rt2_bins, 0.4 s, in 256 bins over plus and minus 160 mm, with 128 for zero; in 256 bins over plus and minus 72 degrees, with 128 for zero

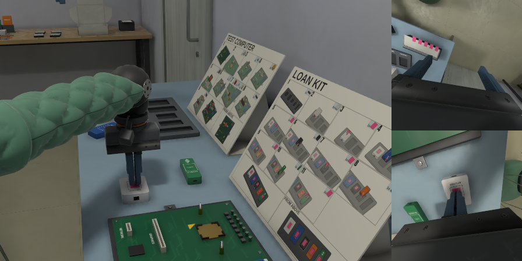R 532 -444 39, 0 0 -100, -99 16 0, 3. L 532 518 358, 0 0 -100, 0 100 0, 110. Camera 323 -1234 466, 38 85 -36, 91 -41 0

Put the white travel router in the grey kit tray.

0 128 128 128 128 128 128 91 128 128 128 128 128 128 0
